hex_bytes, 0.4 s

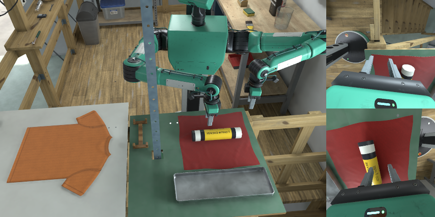R 188 968 936, -1 100 0, -7 0 100, 44. L 409 963 1040, 0 100 -1, -11 -1 -99, 44. Base. Camera 1984, -2 69 72, 100 3 0

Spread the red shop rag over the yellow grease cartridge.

B48B6E8317FC80371C9AA6257FA8FD8008008009A5800800800
